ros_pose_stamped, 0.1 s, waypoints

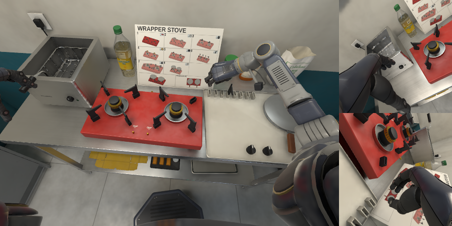R 583 -274 130, 40 4 -91, -5 100 3, 17, tips 15 31 124, 24 63 125, 7 63 125, -10 40 66, -22 39 60. L 422 381 312, 0 0 -100, -98 20 0, 96, tips 15 12 123, 21 -106 124, 4 -106 125, -13 -107 122, -28 -104 102. Base. Head -7 57. Camera 103 -8 665, 53 -7 -84, -12 -99 0
right_pose: {position: {x: 0.5833, y: -0.2737, z: 0.1304}, orientation: {x: -0.022, y: 0.978, z: 0.018, w: 0.207}}
right_gripper: {position: 0.0172}
right_thumb: {thumb_x: 0.0153, thumb_y: 0.0309, thumb_z: 0.1238}
right_index: {index_x: 0.0237, index_y: 0.0631, index_z: 0.1255}
right_middle: {middle_x: 0.0065, middle_y: 0.0632, middle_z: 0.1251}
right_ring: {ring_x: -0.0096, ring_y: 0.0403, ring_z: 0.0656}
right_little: {little_x: -0.0217, little_y: 0.0387, little_z: 0.0600}
left_pose: {position: {x: 0.4215, y: 0.3805, z: 0.3120}, orientation: {x: 0.633, y: -0.774, z: -0.001, w: 0.001}}
left_gripper: {position: 0.0960}
left_thumb: {thumb_x: 0.0151, thumb_y: 0.0120, thumb_z: 0.1231}
left_index: {index_x: 0.0211, index_y: -0.1057, index_z: 0.1242}
left_middle: {middle_x: 0.0040, middle_y: -0.1062, middle_z: 0.1253}
left_ring: {ring_x: -0.0125, ring_y: -0.1069, ring_z: 0.1215}
left_little: {little_x: -0.0281, little_y: -0.1044, little_z: 0.1022}
base: {forward: 0.0000, left: 0.0000, turn_left: 0.000}
head: {pan: -0.121, tilt: 0.999}

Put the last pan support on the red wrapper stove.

right_pose: {position: {x: 0.5887, y: -0.3528, z: 0.1128}, orientation: {x: 0.062, y: 0.976, z: -0.012, w: 0.209}}
right_gripper: {position: 0.0168}
right_thumb: {thumb_x: 0.0154, thumb_y: 0.0316, thumb_z: 0.1239}
right_index: {index_x: 0.0237, index_y: 0.0619, index_z: 0.1255}
right_middle: {middle_x: 0.0065, middle_y: 0.0619, middle_z: 0.1251}
right_ring: {ring_x: -0.0096, ring_y: 0.0403, ring_z: 0.0657}
right_little: {little_x: -0.0215, little_y: 0.0386, little_z: 0.0599}
left_pose: {position: {x: 0.4218, y: 0.3805, z: 0.3119}, orientation: {x: 0.636, y: -0.772, z: -0.001, w: -0.002}}
base: {forward: 0.0002, left: 0.0009, turn_left: 0.000}
head: {pan: -0.116, tilt: 0.994}
